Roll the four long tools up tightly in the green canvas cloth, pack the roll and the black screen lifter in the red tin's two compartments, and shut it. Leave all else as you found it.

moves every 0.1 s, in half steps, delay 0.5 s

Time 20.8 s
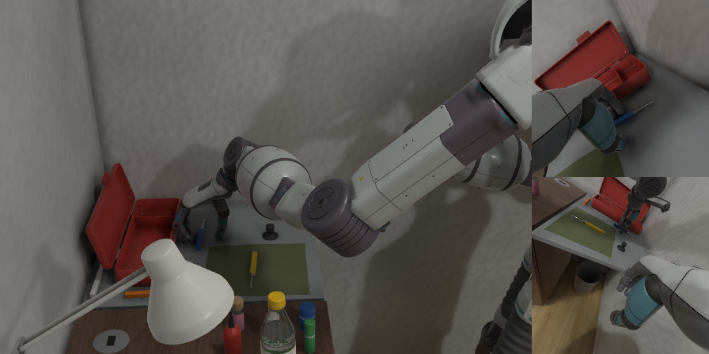C528 R556750654500600500403500526046t521525653i530592654m506591654e693714651 L454753658500600500600500494049t521477653i530408654m506408654e528680551

Lt500496500i500505500m500505500
Lt500496500i500504500m500505500
Lt500496500i500505500m500505500
Lt500496500i500505500m500505500
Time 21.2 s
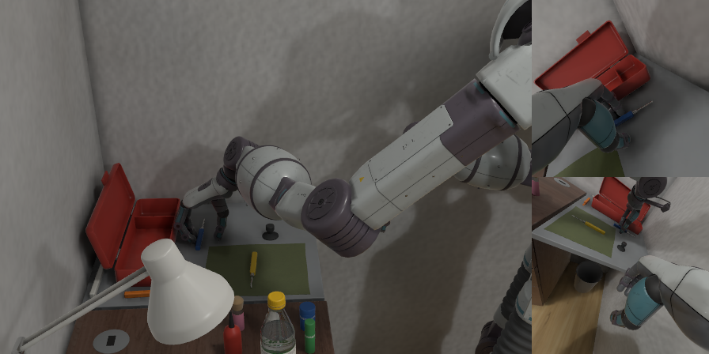C528 R556749654500600500403500526046t521525653i530592654m506591654e693715651 L455753658500600500600500494038t521472653i530414654m506414654e528680551

Lt500495500i500505500m500505500
Lt500495500i500505500m500505500
Lt500495500i500505500m500505500
Lt500495500i500505500m500505500
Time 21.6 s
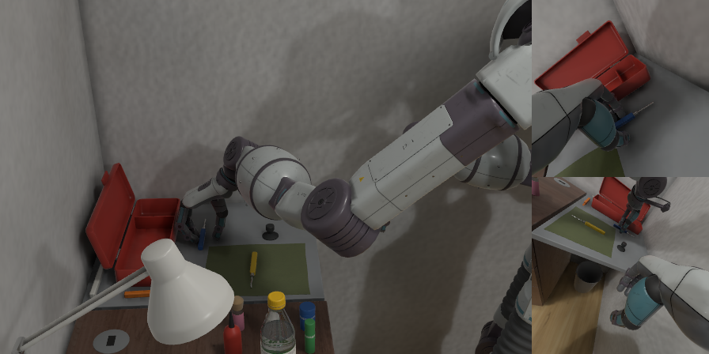C528 R556749654500600500403500526046t521525653i530592654m506591654e693715651 L454753658500600500600500494027t521468653i530420655m506421654e528680551

Lt500494500i500505500
Lt500494500
Lt500497500
L500500500t501495498i500503498m500502499
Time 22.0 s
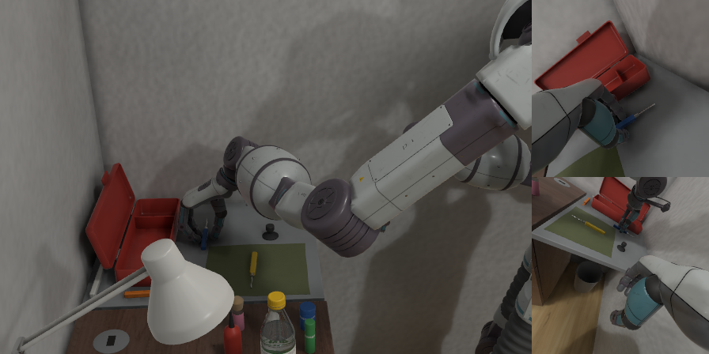C528 R556749654500600500403500526046t521525653i530592654m506591654e693715651 L455753658500600500600500494016t521463653i530426655m506427654e528680551

L500484500t501490497i499506498m500503499
L502462498t501487496i499508497m500505498e488488488
L508448490500498504500e488486474
L522452478500498508500t501487496i500509497
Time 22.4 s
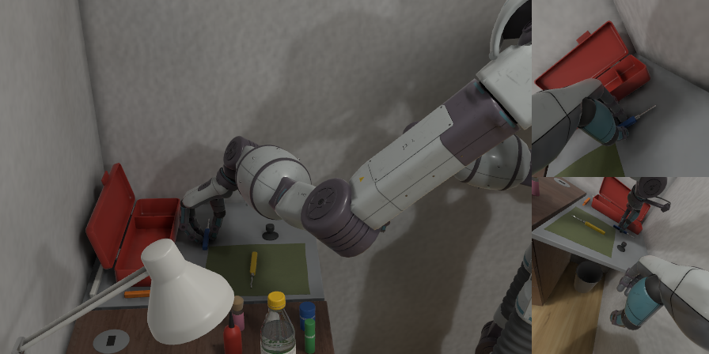C528 R556749654500600500403500526046t521525653i530592654m506591654e693715651 L455753658500600500600500494011t521460654i530429655m506429655e528680551

L544468456500498512500
L564480439500498518500
L575494429500498522500e531520408
L579502425500498522500e533518410
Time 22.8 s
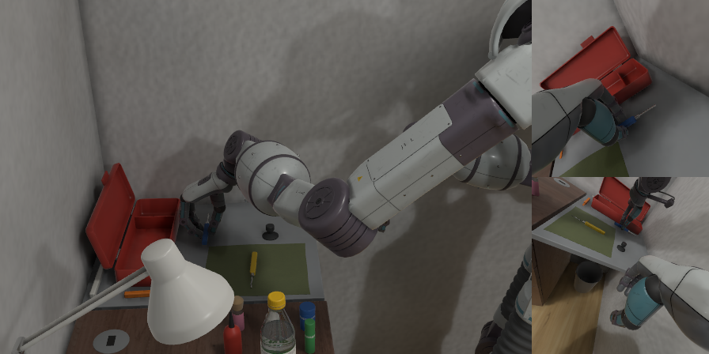C528 R556749655500600500403500526046t521525653i530592654m506591654e693715651 L455746657499600500600501494008t521459653i529430654m505430654e526679548

L579504425500496522500e537516414
L579508425500496520500e541516418
L571506433500498520500e539512428
L564512439498498518500e536510440
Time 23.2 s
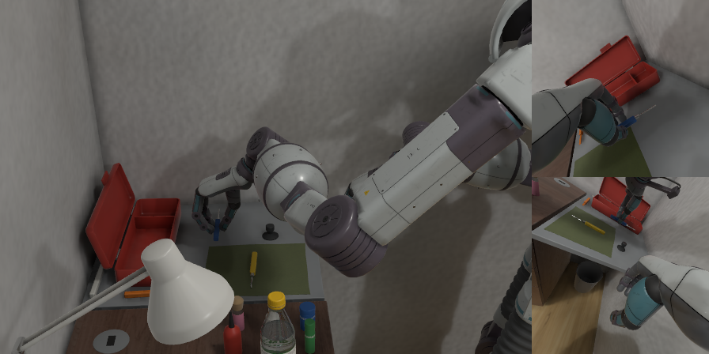C528 R556749654500600500403500526046t521525653i530592654m506591654e693714651 L467740645485599501599515496008t521459653i530430654m505430654e531682531

L548514452498498514500
L532514470500498508500
L516512486
L504506496498500502500
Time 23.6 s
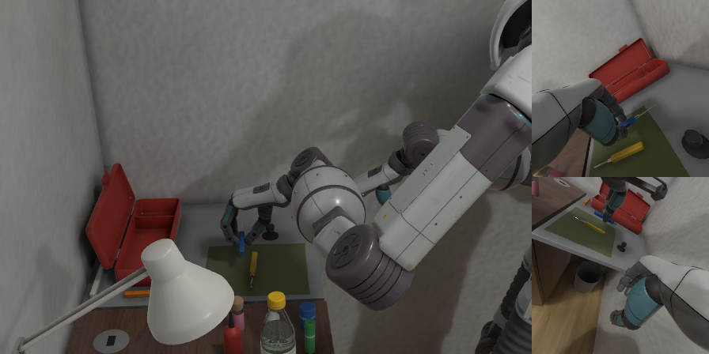C528 R556749654500600500403500526046t521525653i530592654m506591654e693715651 L484741628468595501595532498008t521459653i530430654m505430654e539685513

L500502500498500500500
hold
L500502498
L506516496
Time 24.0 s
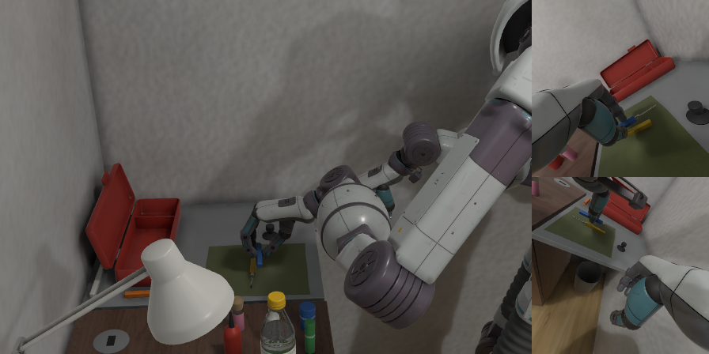C528 R556749654500600500403500526046t521525653i530592654m506591654e693715651 L490743622463593501593537499008t521459653i530430654m505430654e544687506

L512530494
L508534496e508506502
L498526498e502502504
L492518500e500502504
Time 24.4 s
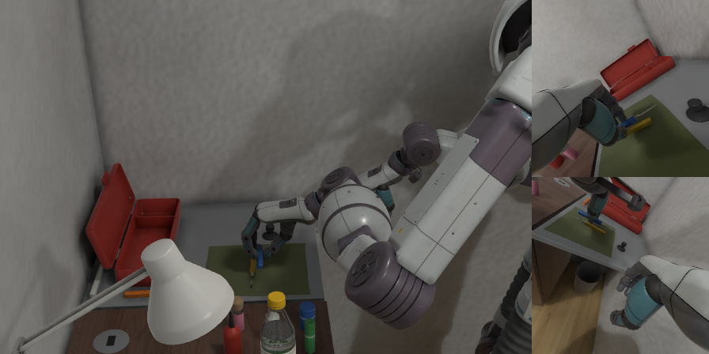C528 R556749654500600500403500526046t521525653i530592654m506591654e693715651 L490743622463593500593537499008t521459653i530430654m505430654e544687506

L492514500e500502504
L492504500
hold
hold
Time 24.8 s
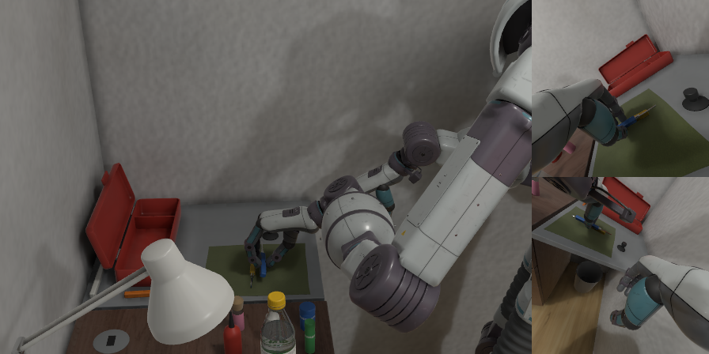C528 R556749654500600500403500526046t521525653i530592654m506591654e693714651 L490750621463593500593537499008t521459653i530430654m505430654e546688506

hold
L498500500t501491498i500507498
L496498500t500497499i500502499m500501499
L496496500t500501500i500499500m500499500
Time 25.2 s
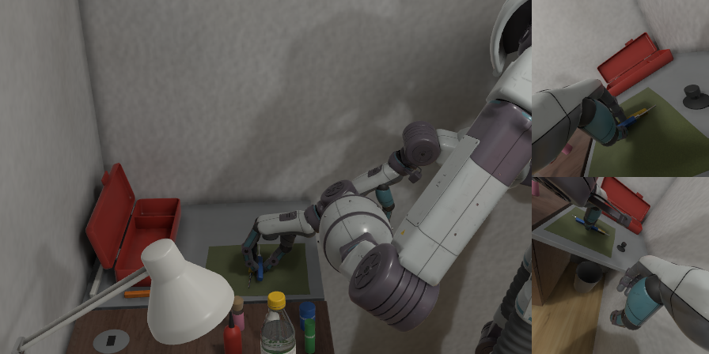C528 R556749654500600500403500526046t521525653i530592654m506591654e693714651 L489751621463593500593537499008t521459653i530430654m505430654e545688507

L496496500
L496496500i500499500m500499500
L496496500t500501500i500499500m500499500
L500488500t500503500i500497500m500497500
L502478502t500507500i500492500m500492500
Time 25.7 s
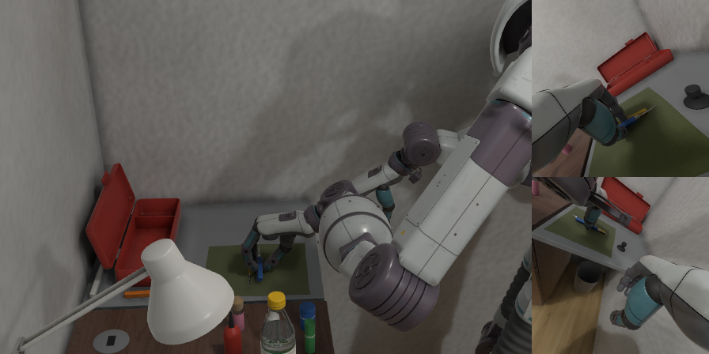C528 R556749654500600500403500526046t521525653i530592654m506591654e693714651 L489750621463593500593537499010t521460653i530429655m505430654e545688506

L502460504i500491500m500491500
L496444508500500498500t501502500i500494500e480486502
L474434522500500492500e466480516
L448436540500500488500t500498500e458478536
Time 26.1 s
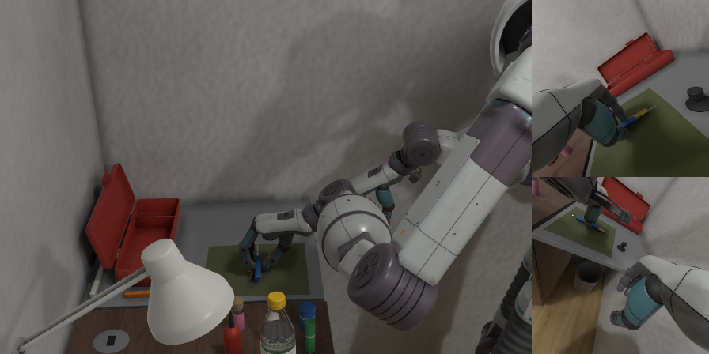C528 R556749654500600500403500526046t521525653i530592654m506591654e693714651 L488750621463593500593537499013t521461653i530428655m505428654e545687506

L428454555500500484500t500499500e456480558
L417480563498500482500e457484572
L413494567500500484500e459486578
L409494567500500484500e461484580
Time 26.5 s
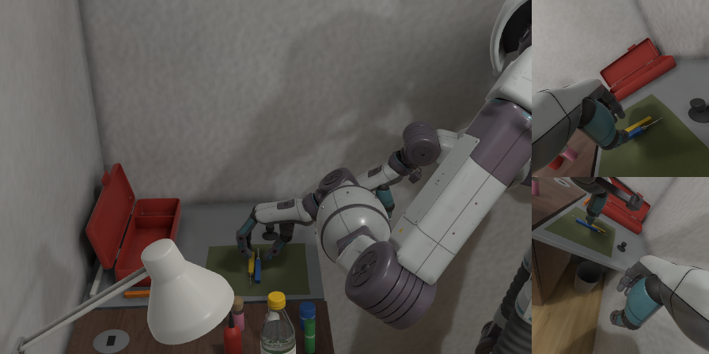C528 R556749654500600500403500526046t521525653i530592654m506591654e693715651 L488740622464593501593536499027t521467653i530419655m505419654e541685507

L409496565500502484500e463480584
L409498567502502486500e465476586
L411500567502500486500e467472592
L413500565500500486500
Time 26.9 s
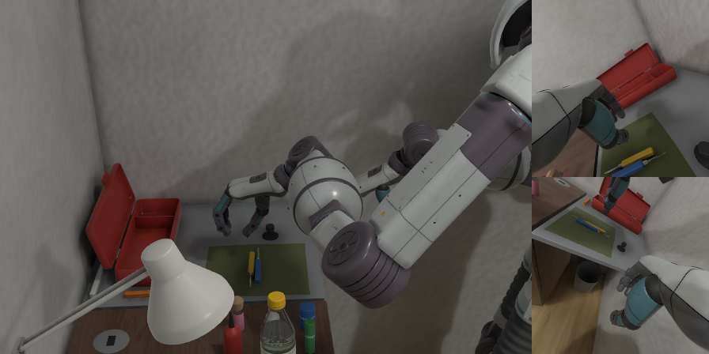C528 R556750655500600500403500526046t521525653i530592654m506591654e693715651 L470732637477597500597523499026t521465653i530419655m505419654e532681522

L418504561500500486500
L428512555502500488500
L444514540502500492500
L462512526502500496500
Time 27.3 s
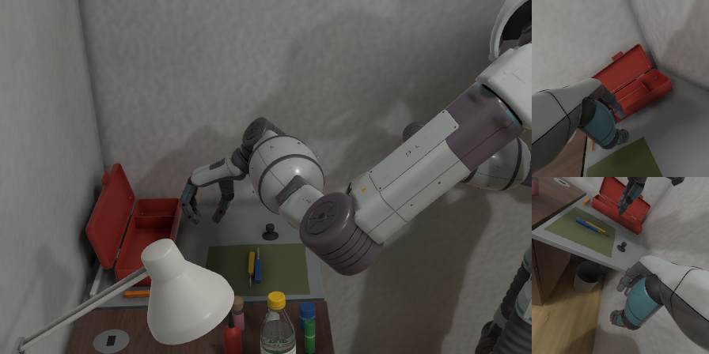C528 R556749654500600500403500526046t521525653i530592654m506591654e693715651 L453732649487599500599513498026t521465653i530419655m505419654e524676541

L482510512
L494504502
hold
hold
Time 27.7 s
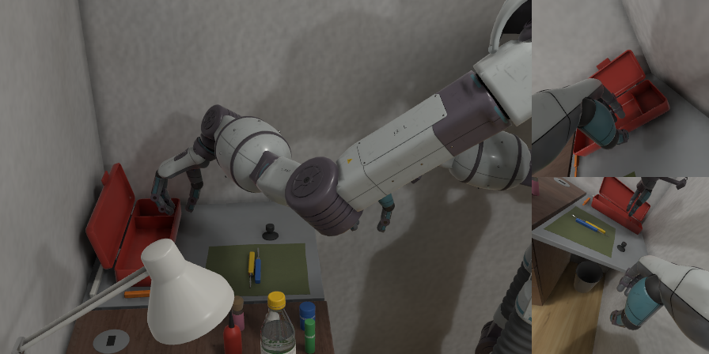C528 R556750655500600500403500526046t521525653i530592654m506591654e693715651 L437734663499600500600501498026t521465653i530419655m505419654e520669562

hold
hold
L500516498
L502530498e502502502
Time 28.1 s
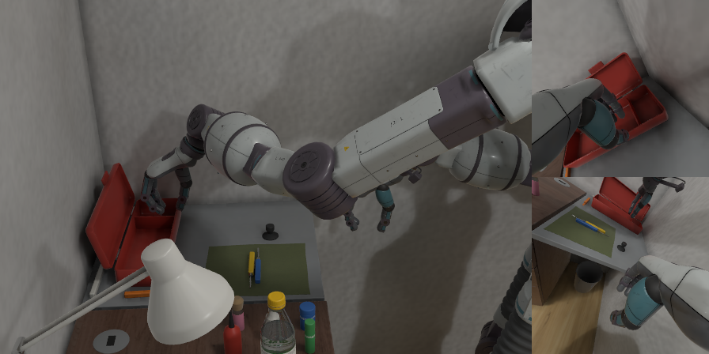C528 R556749654500600500403500526046t521525653i530592654m506591654e693715651 L434735665500600500600500498026t521465653i530419655m505419654e520669565

L504540496
L502536496
L504536496
L502528498
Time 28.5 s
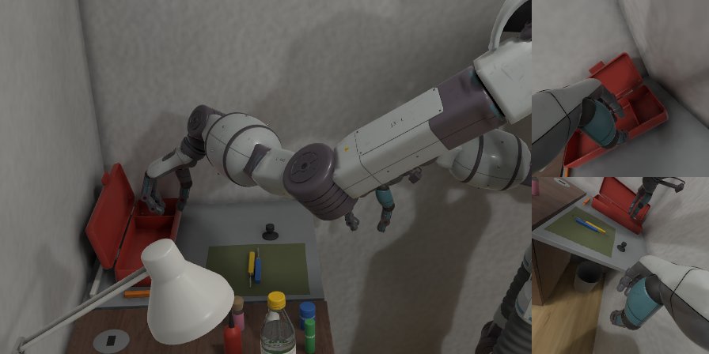C528 R556749655500600500403500526046t521525653i530592654m506591654e693715651 L434736665500600500600500498026t521465653i530419655m505419654e521669565

L500514500
hold
L502502498
hold
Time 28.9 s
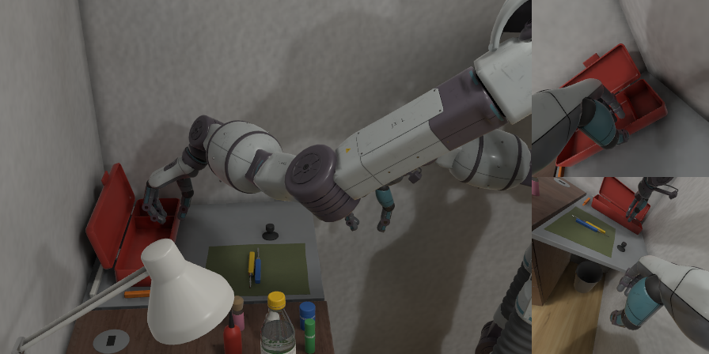C528 R556749654500600500403500526046t521525653i530592654m506591654e693715651 L434744664500600500600500498026t521465653i530419655m505419654e522671566

Lt500498500i500502500m501502500
Lt500495500i500505500m501505500
Li500505500m500505500
Lt500495500i500505500m500505500
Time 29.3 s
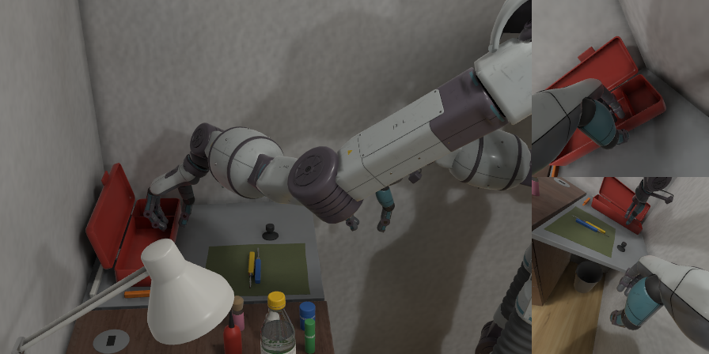C528 R556749655500600500403500526046t521525653i530592654m506591654e693715651 L435746664500600501600500498026t521465653i530419655m505419654e523671566

Lt500496500i500505500m500505500
Lt500496500i500505500m500505500
Lt500496500i500506500m500505500
Lt500498500i500506500m500505500
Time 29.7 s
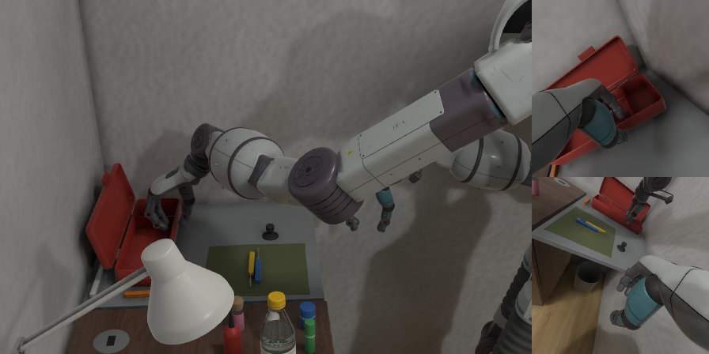C528 R556749654500600500403500526046t521525653i530592654m506591654e693715651 L435746664500600500600500498020t521462653i530422655m506422655e523672566

Lt500501500i500506500m500505500
L498500500t500498499i500501499m500500499
Lt500494498i500502498m500500499
Lt501490497i500503498m500501499
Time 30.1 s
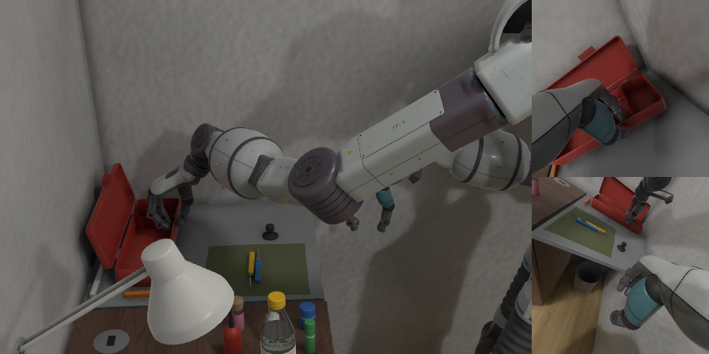C528 R556749654500600500403500526046t521525653i530592654m506591654e693715651 L435746664500600500600500498008t522457653i530429655m506429655e523672566

Lt501487496i499506498m500503499
Lt501489497
hold
hold
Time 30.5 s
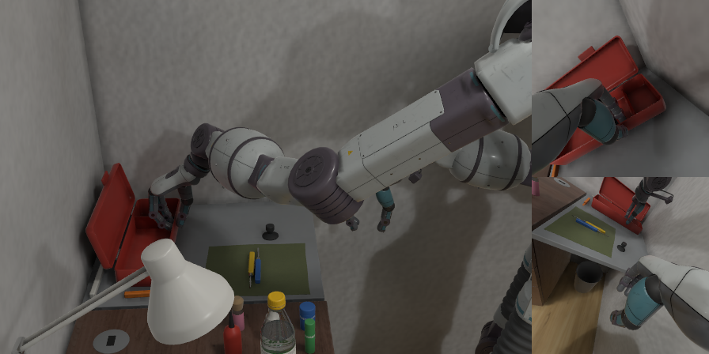C528 R556749654500600500403500526046t521525653i530592654m506591654e693715651 L435746664500600500600500498003t521457653i530434654m506432654e523672566

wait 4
L502500500
L510500508
L522500516
L530500524i500507497
L534500526
L534500526
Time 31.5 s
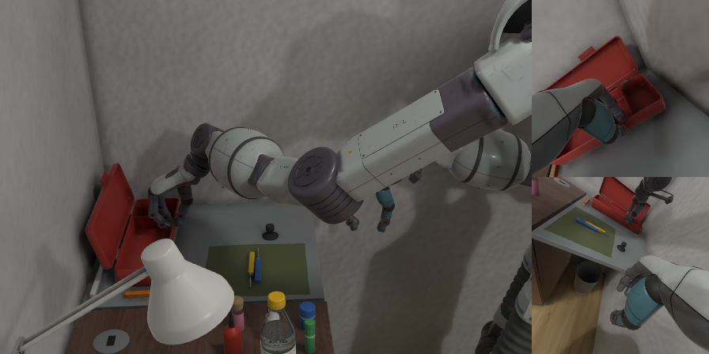C528 R556749654500600500403500526046t521525653i530592654m506591654e693715651 L435746664500600500600500498000t522454653i529435654m506433654e523672566

L532500526
L530500526
L528500524
L518500514
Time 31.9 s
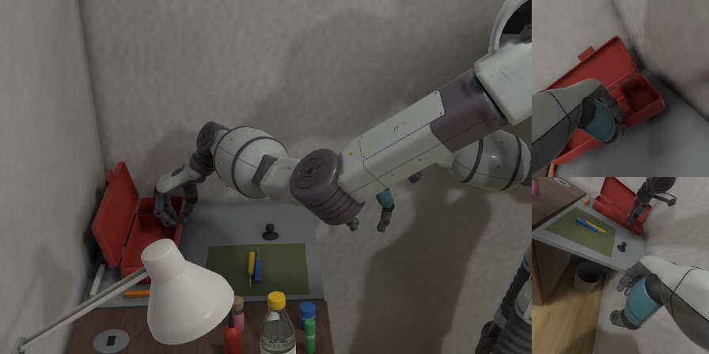C528 R556749654500600500403500526046t521525653i530592654m506591654e693715651 L440747667500600500600500499000t521454652i529434654m506433654e524673567

hold
hold
Lt500493498i500506498
L504498502t500498500i500502500m500501500
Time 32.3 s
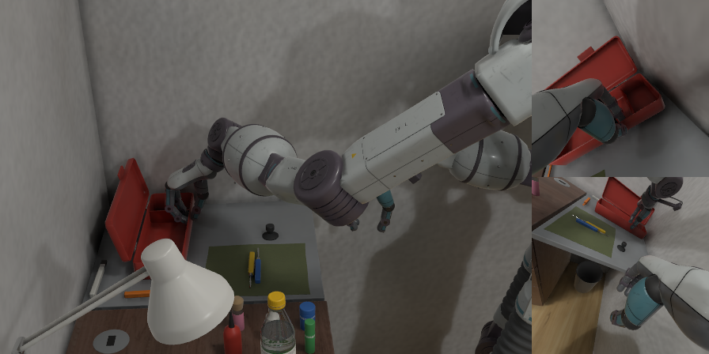C528 R556749654500600500403500526046t521525653i530592654m506591654e693715651 L446746672500600500600500498000t521454652i529434654m506433654e526675569

L504496502t500501500i500499500m500499500
L502496502
L502496502i500500499m500499499e494492498
L502490502t500501500i500500499
L500474500t500504500i500498500m500497500
L500458496500502500500t500507500i500491500m500491500
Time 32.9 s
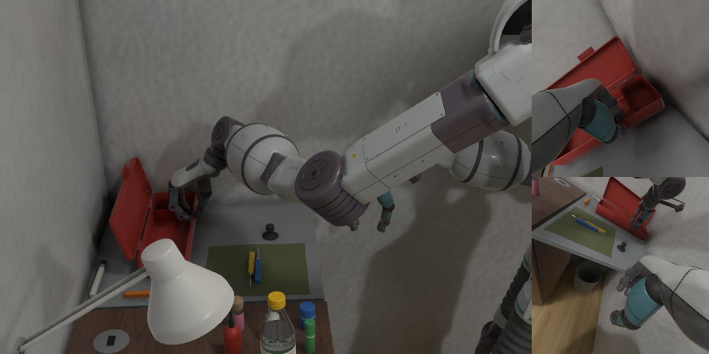C528 R556749654500600500403500526046t521525653i530592654m506591654e693715651 L446746673500600500600500498002t521454653i529432655m506432654e526675569

L496444482500512500500t500510500i500486500m500488500
L490446464498522498500t500512500i500487500m500488500
L479462432498538498500t500509501m500492501
L473480406500552498500t500504501e475478368
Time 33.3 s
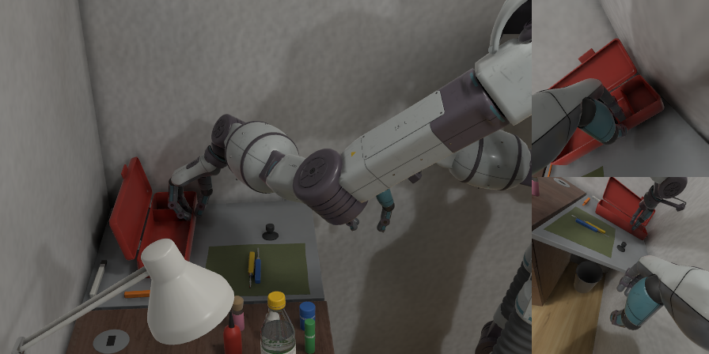C528 R556750655500600500403500526046t521525653i530592654m506591654e693715651 L447742673500600500600500498007t521457653i529430654m506429654e525674568

L469494390502558498500e479472358
L469496388502560498500e485466368
L471498390502562498500e491460382
L471500392500560496500
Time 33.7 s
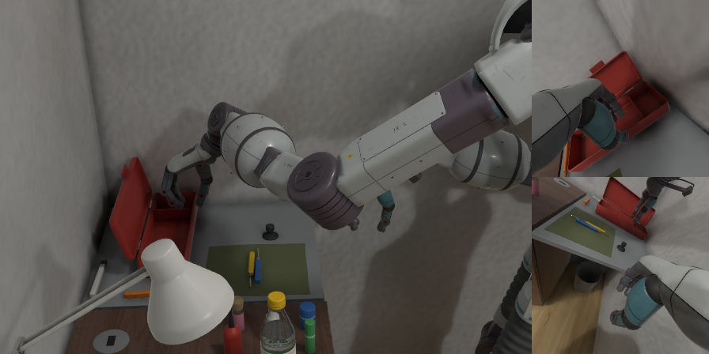C528 R556749655500600500403500526046t521525653i530592654m506591654e693714651 L445733665499600499598501481032t521469653i529416654m506416654e521671555

L469500394500556496500
L471502400502554496500e493456434
L473504406502552498500e492462450
L473506410502550498500
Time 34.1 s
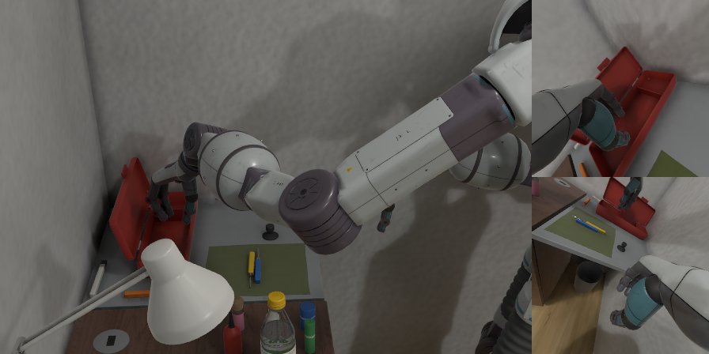C528 R556749654500600500403500526046t521525653i530592654m506591654e693715651 L438732642499600499580500440034t521470654i529415654m506415655e517664527

L475516416502548498500
L479538428500550498500
L482554440500548498500
L486550460500536498500
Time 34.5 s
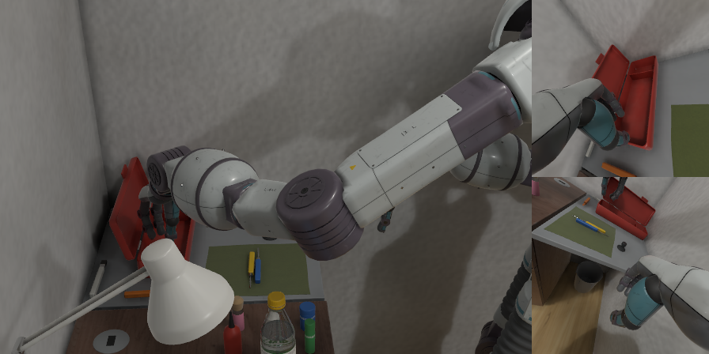C528 R556749654500600500403500526046t521525653i530592654m506591654e693715651 L432732621499600499550500413034t521470654i529415654m506415655e516655513

L492536474500524498500
L498518488
L500506496
L500500498498500500500
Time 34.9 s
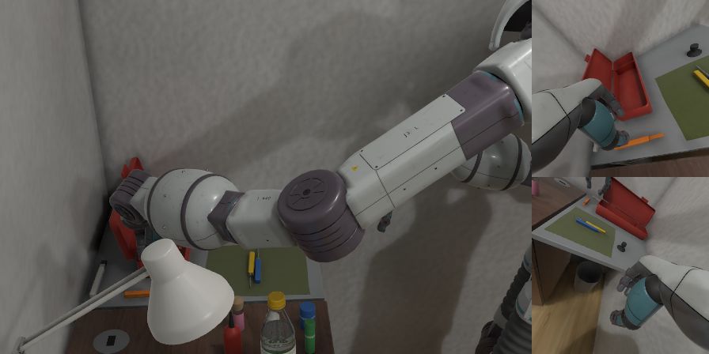C528 R556750654500600500403500526046t521525653i530592654m506591654e693715651 L427741604499600501512501401034t521470654i529415654m506415655e516657515

hold
L498508500
L494526498
L494542496
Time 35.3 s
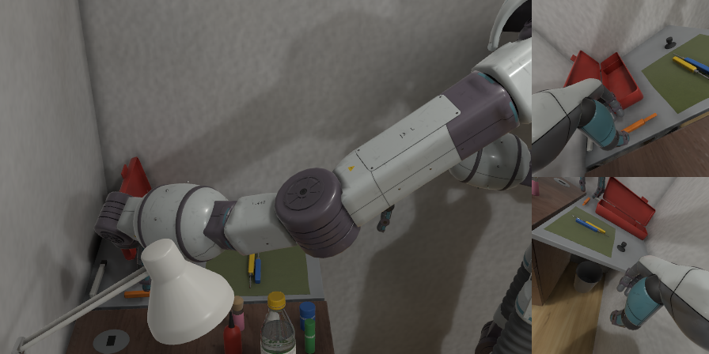C528 R556749655500600500403500526046t521525653i530592654m506591654e693715651 L427744602500600501504501400034t521470654i529415654m506415655e516658519

L496544496
L498534498
L498516500
hold
